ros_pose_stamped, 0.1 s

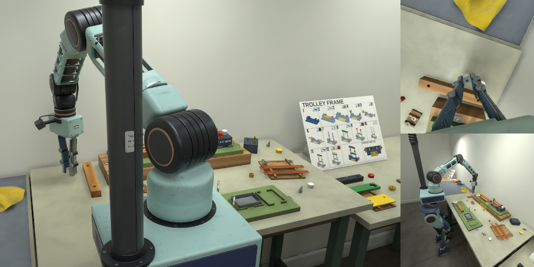R 620 150 53, 1 0 -100, 85 53 0, 20. Base. Camera -619 267 627, 85 -40 -35, -41 -91 4
pose: {position: {x: 0.6197, y: 0.1504, z: 0.0525}, orientation: {x: 0.484, y: 0.875, z: 0.001, w: 0.002}}
gripper: {position: 0.0202}
base: {forward: 0.0000, left: 0.0000, turn_left: 0.000}

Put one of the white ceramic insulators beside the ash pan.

pose: {position: {x: 0.6036, y: 0.1306, z: 0.0865}, orientation: {x: 0.484, y: 0.875, z: 0.000, w: 0.001}}
gripper: {position: 0.0117}
base: {forward: -0.0002, left: -0.0001, turn_left: 0.000}
